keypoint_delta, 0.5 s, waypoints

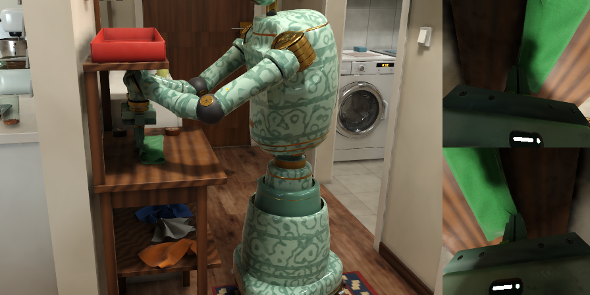R -306 492 1643, -2 100 -1, -98 -2 -19, 1. L -277 490 1519, -3 100 0, 98 3 18, 2. Base. Camera 1324, 0 31 95, 100 0 0

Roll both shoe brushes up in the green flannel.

R494502499501499500510500501 L495501498501500502510501503 B500500500
